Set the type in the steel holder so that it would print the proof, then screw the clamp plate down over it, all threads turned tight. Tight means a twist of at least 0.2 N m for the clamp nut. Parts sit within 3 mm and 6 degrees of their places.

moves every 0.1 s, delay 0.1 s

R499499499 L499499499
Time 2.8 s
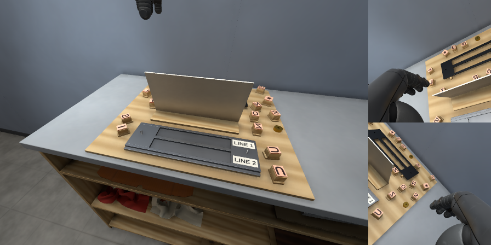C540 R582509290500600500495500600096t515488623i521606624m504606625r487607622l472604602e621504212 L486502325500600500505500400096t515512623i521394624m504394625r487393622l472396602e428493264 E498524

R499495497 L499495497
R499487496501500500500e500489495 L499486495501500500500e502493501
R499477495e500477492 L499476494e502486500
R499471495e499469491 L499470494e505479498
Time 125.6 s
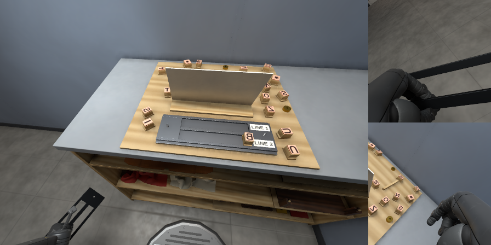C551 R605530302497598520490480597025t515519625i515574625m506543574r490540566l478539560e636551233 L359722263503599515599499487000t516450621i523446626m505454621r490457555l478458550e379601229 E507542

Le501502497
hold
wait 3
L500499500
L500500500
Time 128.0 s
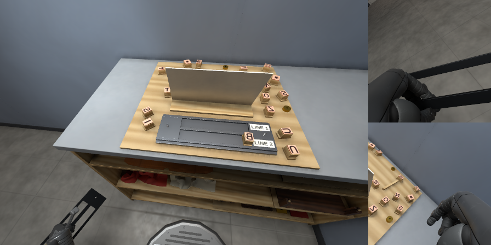C551 R605530303497598520490480597025t515519625i515574625m506543574r490540566l478539560e636550233 L359722262503599514599499487000t515450621i524447625m505454621r490457555l478458550e389609212 E507542

Le513508490
hold
hold
hold
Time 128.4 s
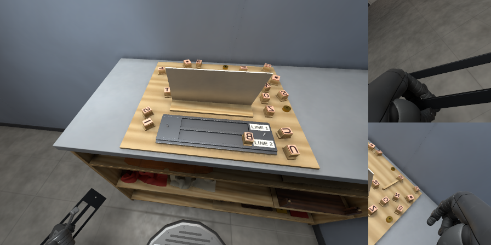C551 R605530303497598520490480597025t515519625i515574625m506543574r490540566l478539560e636551233 L359722262503599515599499487000t515450621i524447625m505454621r490457555l478458550e394612208 E507542

R500503502e500503500 L500501500e505506497
R500509503e500510503 L500506499499500500500e511513493
R501516503e500518507 L500513498e515522492
R501521503499500500500e501525510 L500519499e516527493
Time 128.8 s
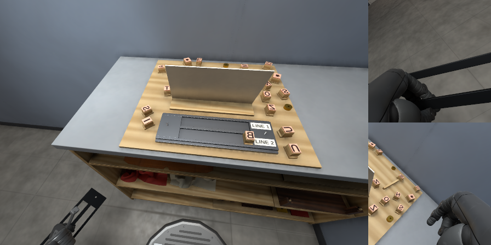C552 R604530301497598520490480597025t515519625i515574625m506543574r490540566l478539560e636551232 L359722260503599514599499487000t515450621i524447625m505454621r490457555l478458550e398613204 E507542

R501526503e501528508 L500524499e518532496
R500529503e502529504 L500526500500500501500e519533499
R500527502e502527503 L500525499e517531500
R500524501e502526507 L500523500e513528500
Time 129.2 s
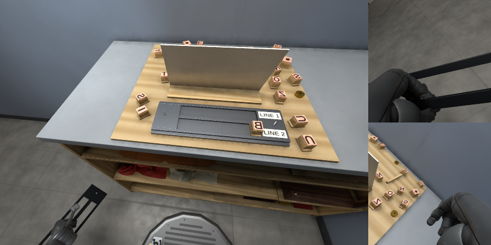C555 R604530296497598519489480597025t515519625i515574625m506543574r490540566l478539560e636549228 L358721253502599513599499488000t515450621i524447625m505454621r490457555l478458550e403612197 E507542

R500522501499500501500e501526510 L499521499e511526499
R500520501e501525512 L500518500500500500500e509524499
R500521501e501525509 L500519500e510524500
R500520500e501524510 L500519500e509524500
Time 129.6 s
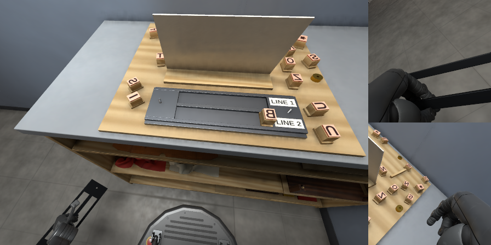C559 R603526289496598519489481598025t515519625i515574625m506543574r490540566l478539560e636547224 L358718244502599513599499488000t515450621i524447625m505454621r490457555l478458550e407611189 E507542

R500521500e501525510 L500520500500500500500e509525500
R500520501e501526513 L500520500e509525500
R500520500e501526514 L500519501e509525500
R500520500e501526515 L500519501e510526500
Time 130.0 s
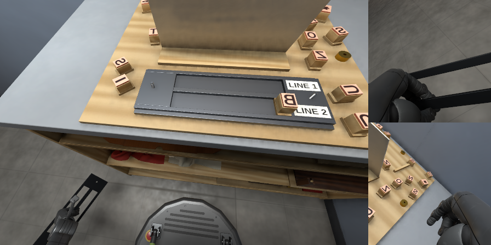C563 R602522282496598519489481598025t515519625i515574625m506543574r490540566l478539560e636544221 L357713236502599513599499488000t515450621i524447625m505454621r490457555l478458550e410608181 E507542

R500520499e501527517 L500519501t506474484m500506497e510526500
R500520499e501526515 L500520501e512527501
R500518498e502522509 L500519502m501508496e513527502
R500515497501500500500e502519509 L500516503501500500500m501510494e513526500
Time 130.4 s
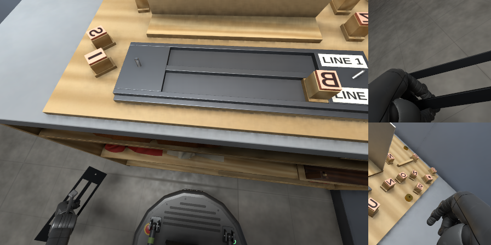C568 R601515273496598519489481598025t515519625i515574625m506543574r490540566l478539560e635539218 L356706226502599513599499489000t515449620i523447625m503454621r490457555l478458550e414603172 E507542

R499508496e500515516 L500510503e511522498
R499502496501500500500 L501504503502500500500t504475485i495523488m500507497e511515499
R499498496 Lm500503500e508507501
Lm499501500
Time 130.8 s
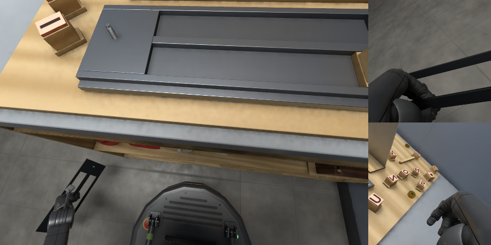C571 R600506265496598520488479597025t515519625i515574625m506543574r490540566l478539560e635534217 L356698220502599514599499489000t518450621i524446625m507455622r490457555l478458550e418600165 E507542

R500500499 Lm499500500
Lm499502499
Lm500504498
Lm500505498
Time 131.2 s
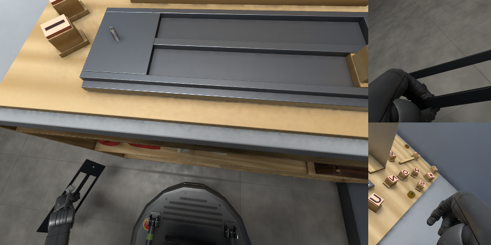C571 R600507265496598520488480597025t515519625i515574625m506543574r490540566l478539560e635534217 L356699221502599515599499489000t516449621i523446625m505454622r490457555l478458550e419602166 E507542

Le487493497
Lm499503499e476487496
Le470484498
L500499500m500504498e471484501
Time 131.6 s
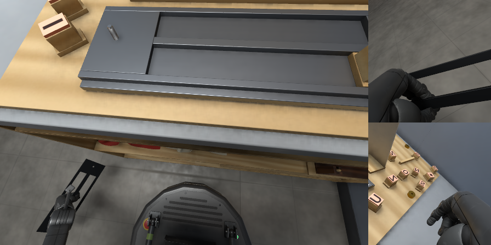C571 R600506265496598520488480597025t515519625i515574625m506543574r490540566l478539560e635534217 L356699221502599515599499489000t516449621i523446625m505454622r490457555l478458550e415599165 E507542

Lm500506497e470483503
Lm500505498e469483505
Lm499503499e468483508
Le468483511
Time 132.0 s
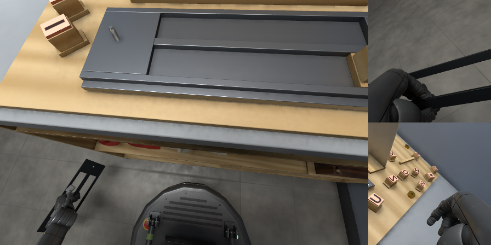C571 R600507265496598520488480597025t515519625i515574625m506543574r490540566l478539560e635534217 L356699221502599515599500489000t516449621i523446625m506454622r490457555l478458550e403592166 E507542

Lm500504498e468483515
Lm500506497e474486515
Lm500505497
Lm500503498
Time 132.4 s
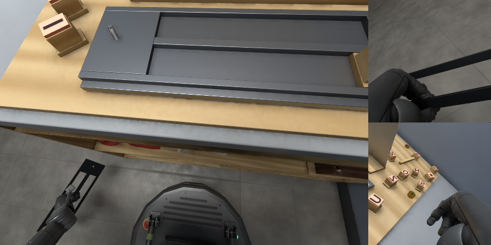C571 R600507265496598520488480597025t515519625i515574625m506543574r490540566l478539560e635534217 L356699221502599515599500489000t516449621i523446625m506454622r490457555l478458550e391586171 E507542

R500500499
Lm499503499
hold
L501499499
L503500498m500506497
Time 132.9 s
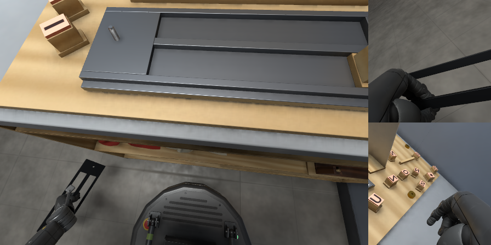C571 R600507265496598520488480597025t515519625i515574625m506543574r490540566l478539560e635534217 L356699221502599515599499489000t516449620i523446625m505454622r490457555l478458550e390585171 E507542

L507501498
L511503498m500505497
L514505497m500503499
L517508497
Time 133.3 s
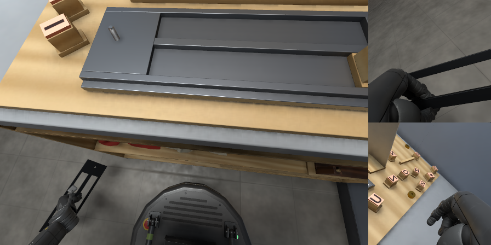C571 R600507265496598520488480597025t515519625i515574625m506543574r490540566l478539560e635534217 L358700220502599515599499489000t516449621i523446625m506454622r490457555l478458550e392586170 E507542

L521511498e511511499
L524513500
L527516502
L529517506
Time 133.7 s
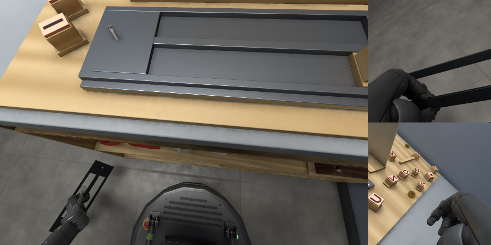C571 R600507265496598520488480597025t515519625i515574625m506543574r490540566l478539560e635534217 L368705220502599515599499489000t517449621i523446625m506454622r490457555l478458550e399592170 E507542

L531519509
L530518512
L530517515
L529514519e516518515
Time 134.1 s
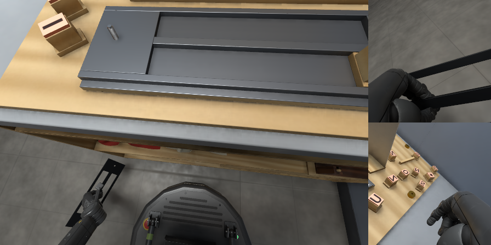C571 R600507265496598520488480597025t515519625i515574625m506543574r490540566l478539560e635534217 L380714224502599515599499489000t517449621i523446625m506454622r490457555l478458550e408601173 E507542

L528513521e515517517
L527511523500499500500e516517517
L526510523501498499500e517517516
L526508526501498499500e517516517
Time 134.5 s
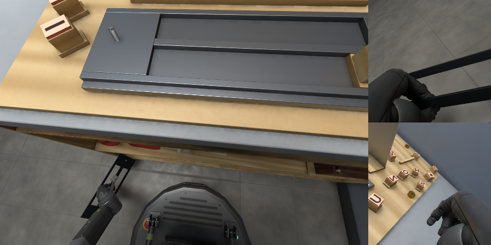C571 R600507266496598520488480597025t515519625i515574625m506543574r490540566l478539560e635534217 L390719232502599515599500490000t517449621i523446625m506454622r490457555l478458550e413607179 E507542

L525506527501498499500e517514518
L525505527502497499500e517513518
L523504526502497499500e516512518
L523504526502497499500e516512519
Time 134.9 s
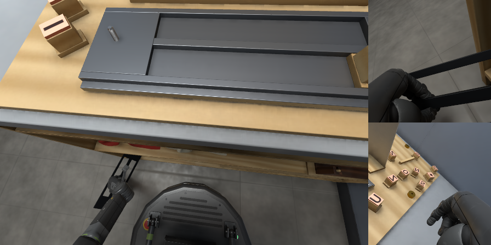C571 R600507265496598520488480597025t515519625i515574625m506543574r490540566l478539560e635534217 L402723245503598517600498494000t517449621i523446625m506454622r490457555l478458550e422614188 E507542

L523503527e516511520
L523502527501498500500e516510520
L521500525501498500500e515508519
L518500522501498499500
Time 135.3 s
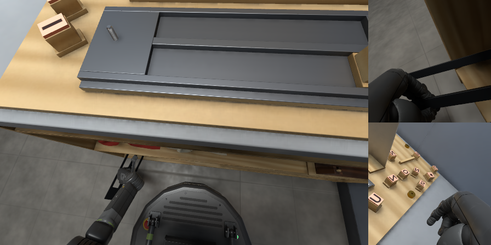C571 R600507265496598520488480597025t515519625i515574625m506543574r490540566l478539560e635534217 L410724254503598518600498496000t517449621i523446625m506454622r490457555l478458550e427617194 E507542

L516499519
L514500515501499500500
L511500513
L508499510
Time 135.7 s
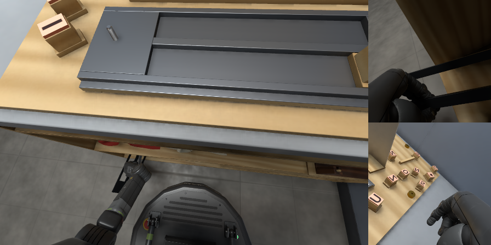C571 R600507265496598520488480597025t515519625i515574625m506543574r490540566l478539560e635534217 L417725263503598520600497498000t517449621i523446625m506454622r490457555l478458550e432619201 E507542

L506498507
hold
hold
hold
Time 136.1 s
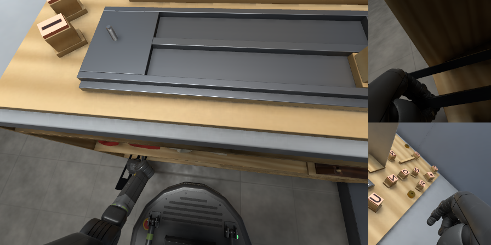C571 R600507265496598520488480597025t515519625i515574625m506543574r490540566l478539560e635534217 L419725266503598520600497499000t517449621i523446625m506454622r490457555l478458550e433620203 E507542

hold
L500499501
L501499503
L502500506
L504500510
L505501513
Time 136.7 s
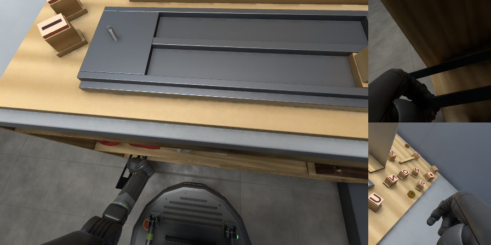C571 R600507265496598520488480597025t515519625i515574625m506543574r490540566l478539560e635534217 L420725268503598520600497499000t517449621i523446625m506454622r490457555l478458550e434620206 E507542

L505502513
L505503512
L505503510
L504504508
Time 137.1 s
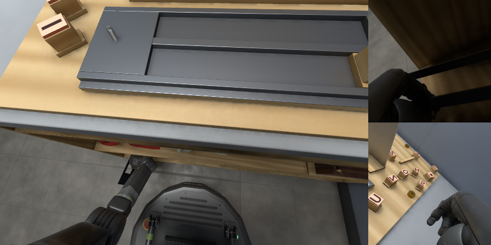C571 R600507265496598520488480597025t515519625i515574625m506543574r490540566l478539560e635534217 L422727273503598520600497499000t517449621i523446625m506454622r490457555l478458550e436621210 E507542

L502504506
L501504504
L501504502
L500503500
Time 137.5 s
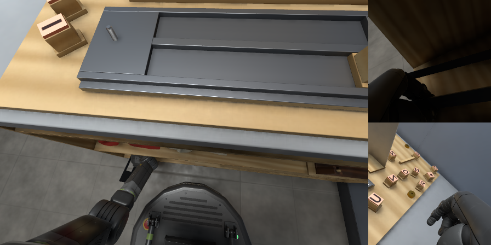C571 R600507265496598520488480597025t515519625i515574625m506543574r490540566l478539560e635534217 L423729275503598520600497498000t517449621i523446625m506454622r490457555l478458550e438621215 E507542

L500501500
hold
hold
L500501500t501487493i497513494m500502499
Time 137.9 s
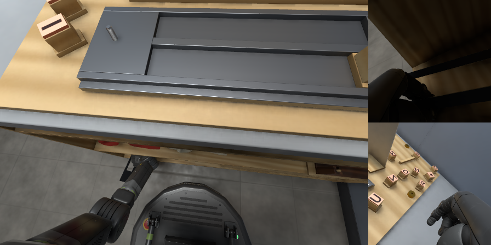C571 R600507265496598520488480597025t515519625i515574625m506543574r490540566l478539560e635534217 L423729275503598520600497498000t517449621i523446625m506454622r490457555l478458550e438621217 E507542

L499502500t499500500i500501500m500501500
L499502500t500501500i500499500m500499500
L498502500
L497502501t500501500m500498500
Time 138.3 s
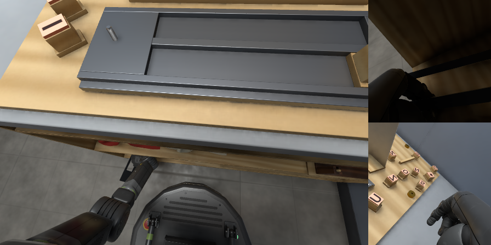C571 R600507265496598520488480597025t515519625i515574625m506543574r490540566l478539560e635534217 L422730276503598520600497499000t517451621i524445625m506454622r490457555l478458550e438621218 E507542

L496502501t500501500
L496502501t500508501i500493500m501489501r500501502l500501501
L496502501t499510502i500493501m500488503
L495501501t499517503i501486501m500479505r500502507l501502505
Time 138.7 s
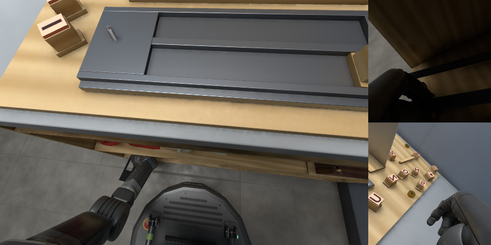C571 R600507265496598520488480597025t515519625i515574625m506543574r490540566l478539560e635534217 L422730276503598520600497498000t516451619i523445624m506452620r490457556l478459551e438621218 E507542

Lt498516504i501487502m500480506r500501505l500501504
L496501500t499516502i501482501m500479505r500501502l500501503
Lt500515501i500483500m500478504r500500502l501502503
Lt500514501m501478504l501501503
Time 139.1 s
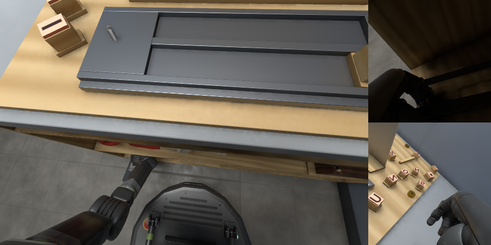C571 R600507265496598520488480597025t515519625i515574625m506543574r490540566l478539560e635534217 L421730277503598520600497498022t515471623i524430625m505438622r490459561l478460555e438621219 E507542

Lt500510501m501480505r500499503
Lt500503501i500496500m501489504r500501503l500499503
Lt500499501i500503501m501497504
Lm500499503
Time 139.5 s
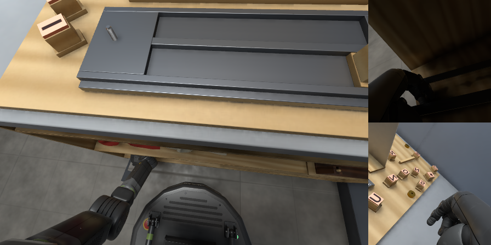C571 R600507265496598520488480597025t515519625i515574625m506543574r490540566l478539560e634534217 L421730277503598520600498499036t515478624i523423625m506431622r490459565l478461559e437621219 E507542

Lt500498500i500504500
Li500505500
L499502499t500501500i500501500m500492503
L498501500m500490503
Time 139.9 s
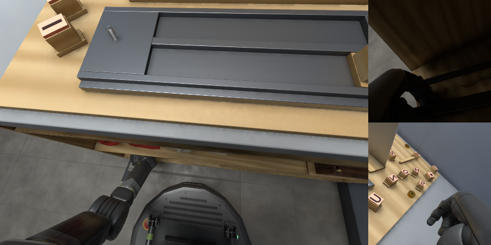C571 R600507265496598520488480597025t515519625i515574625m506543574r490540566l478539560e634534217 L420730277503598520600498499033t515478625i523428625m506434623r490460566l478461560e437621219 E507542

L498500500t499504500i500497500m500487504
L497500500t499505500m501485504
L496501500t500505500i500496500m501483504
L496501500t500502500m501484503
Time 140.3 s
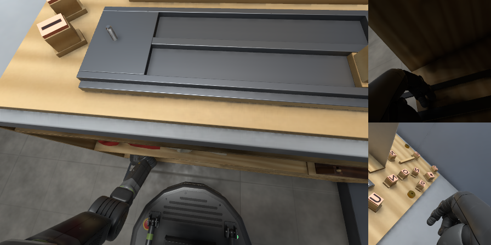C571 R600507265496598520488480597025t515519625i515574625m506543574r490540566l478539560e635534217 L420729277503598520600498499041t515482625i523425625m506428624r490460566l478461560e437621218 E507542

L496501500m500484503
Lm500486503
hold
hold
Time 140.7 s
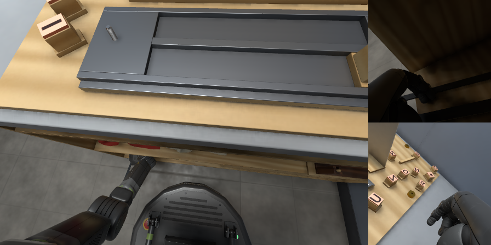C571 R600507265496598520488480597025t515519625i515574625m506543574r490540566l478539560e635534217 L419729277502598520600498499047t515484625i523423625m507421625r490460566l478461560e437621218 E507542

L497498495
L495495491m500491503
L492493486500501500500
L490491484500502501500t500497500i500503500m500500499
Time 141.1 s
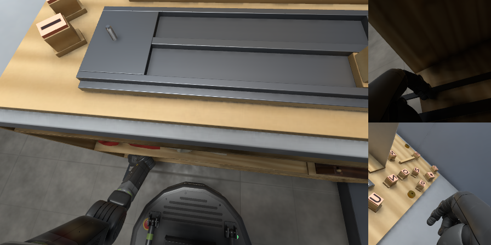C571 R600507265496598520488480597025t515519625i515574625m506543574r490540566l478539560e635534217 L418727274502598520600498498051t515484625i523423625m507412628r490460566l478461560e435621213 E507542

L485491480499504503500m500511498
L481492479498506504500m500512498
L477491477497509506500t500495499i500503499m500502498l501500499
L474489477496513508500t501486497i500507499m500503498r500499498l501500498e474492476
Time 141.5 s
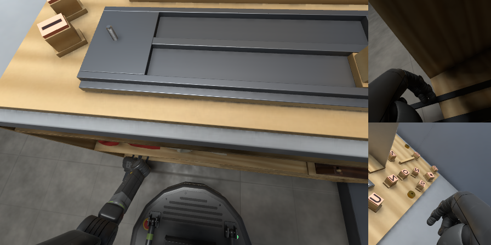C571 R600507265496598520488480597025t515519625i515574625m506543574r490540566l478539560e635534217 L412724267499598518600502492042t515481625i523425625m507423626r490460566l478461560e431620205 E507542

L474487479494517509500t500499500i500501500m500502500r500500501l501500500e471490478
L474487482493521510500t500495499i500502500m500507500r500500499l500500499
L477488484492524511500t500508502i500496501m500502501r500500501l500500501
L480489486491526511500t500506501
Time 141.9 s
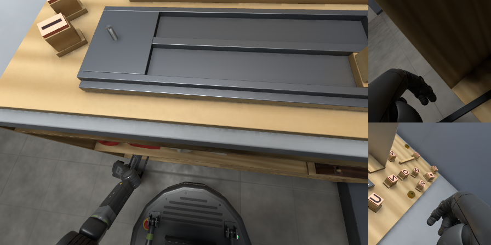C571 R600507265496598520488480597025t515519625i515574625m506543574r490540566l478539560e635534217 L400719257488599509591515461032t515475624i523429625m507426625r490460565l479461559e418615194 E507542

L484490488490528511500
L486491490489529512500
L490493490488529513500
L492495491488530513500
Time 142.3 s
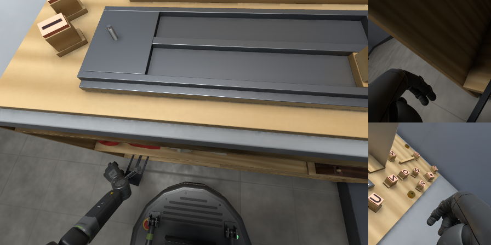C571 R600507265496598520488480597025t515519625i515574625m506543574r490540566l478539560e635534217 L394715252473596501564519426040t515480625i523426626m507425625r490460566l479461560e407609190 E507542

L494496490488531513500
L495497490487531513500e478487503
L497498490487530513500
L497498490487530514500
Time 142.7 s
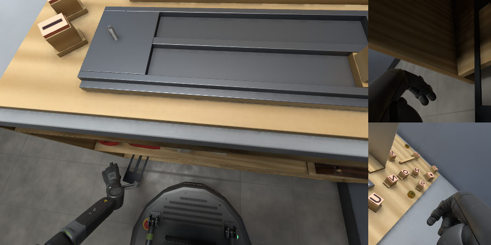C571 R600507265496598520488480597025t515519625i515574625m506543574r490540566l478539560e635534217 L391714249457590499528513405040t515480625i523426626m507425625r490460566l479461560e401606190 E507542

L498499488488531514500
L498500488488531514500
L499501487488531514500
L500501487488530515500
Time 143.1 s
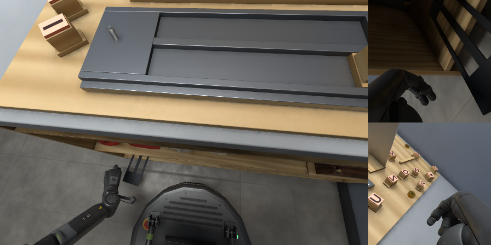C571 R600507265496598520488480597025t515519625i515574625m506543574r490540566l478539560e635534217 L390713244439579508478493403040t515480625i523426626m507425625r490460566l479461560e394601192 E507542

L499502487489530515500
L499503487489531515500
L499502488490531515500
L500503487490530515500
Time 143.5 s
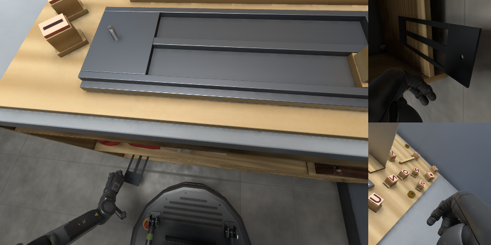C571 R600507265496598520488480597025t515519625i515574625m506543574r490540566l478539560e635534217 L390714240431568523446473420040t515480625i523426626m507425625r490460566l479461560e391599193 E507542

L499503487491531516500
L500504487491531516500
L500504487492531516500
L500504488492531515500
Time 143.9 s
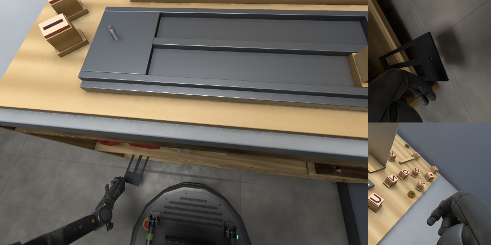C571 R600507265496598520488480597025t515519625i515574625m506543574r490540566l478539560e635534217 L390715235432557546427449455040t515480625i523426626m507425625r490460566l479461560e389598194 E507542

L500505488493532516500
L501506488494532516500
L502507488495531515500
L502507489495531515500
